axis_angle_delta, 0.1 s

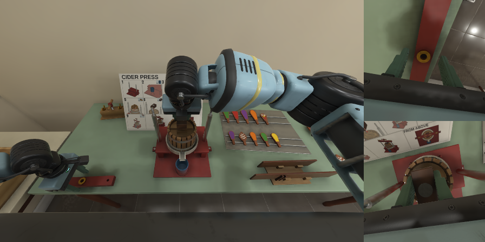R 492 0 222, 37 0 -93, -1 -100 0, 35. L 321 401 38, 0 0 -100, -100 -4 0, 58. Base. Head 0 48. Camera 173 0 551, 67 0 -74, 0 -100 0

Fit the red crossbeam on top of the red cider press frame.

right position: 0.0 -0.1 -0.9; rotation: 0.03 -0.05 1.00 0.5; gripper: 2.5
left position: 0.1 0.1 -1.9; rotation: -0.59 -0.61 -0.52 0.5
base: 0.0 0.0 0.0
